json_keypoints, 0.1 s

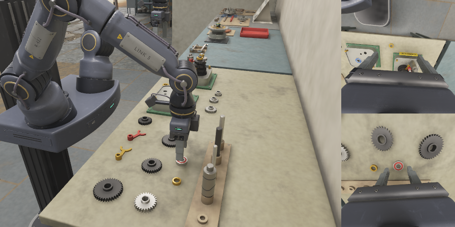R 534 -190 898, 0 1 -100, -9 100 1, 51. L 283 377 1068, 0 0 -100, 0 100 0, 110. Base. Camera 679 -784 1358, -25 84 -49, 96 29 0
{"right": {"points": [534.0, -191.4, 1017.6, 537.3, -225.6, 897.3, 531.0, -155.1, 897.9]}, "left": {"points": [283.3, 376.7, 1188.2, 283.1, 441.7, 1068.2, 283.1, 311.7, 1068.2]}, "base": [0.0, 0.0, 0.000]}

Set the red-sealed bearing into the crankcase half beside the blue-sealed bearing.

{"right": {"points": [533.3, -190.8, 1015.0, 536.7, -225.2, 894.7, 530.5, -154.6, 895.2]}}
